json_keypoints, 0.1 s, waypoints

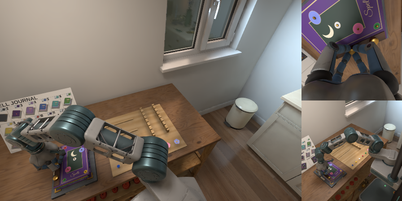R 454 495 80, 1 0 -100, -37 93 -1, 15, tips 0 -17 157, 18 0 157, 0 17 157, -16 0 157. Base. Camera 18 136 794, 69 -24 -69, -33 -94 0
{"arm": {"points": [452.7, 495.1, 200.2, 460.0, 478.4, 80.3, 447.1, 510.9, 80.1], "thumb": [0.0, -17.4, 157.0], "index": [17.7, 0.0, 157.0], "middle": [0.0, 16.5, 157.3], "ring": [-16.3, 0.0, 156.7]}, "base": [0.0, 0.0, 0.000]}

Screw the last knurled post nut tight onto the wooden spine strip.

{"arm": {"points": [451.4, 494.5, 200.9, 446.1, 485.4, 80.9, 457.2, 502.8, 80.9], "thumb": [0.0, 4.2, 144.5], "index": [-13.5, 0.0, 136.5], "middle": [0.0, -15.4, 135.6], "ring": [13.5, 0.0, 136.7]}}
